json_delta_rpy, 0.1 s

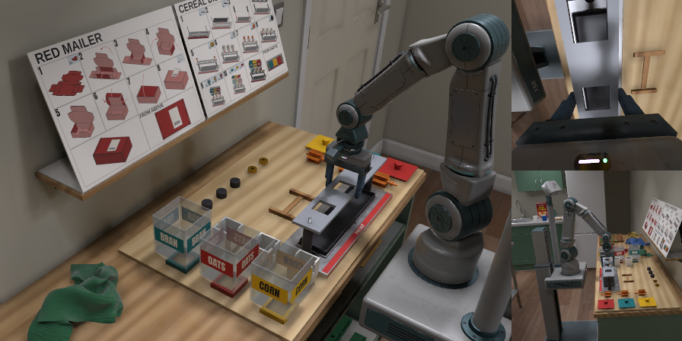R 364 -55 139, 0 0 -100, 100 2 0, 75. Base. Camera -115 1111 967, 46 -71 -54, -82 -57 4

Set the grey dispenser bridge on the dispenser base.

{"arm": {"position": {"x": 0.0, "y": 0.0, "z": -0.4}, "grip": 0.83}}
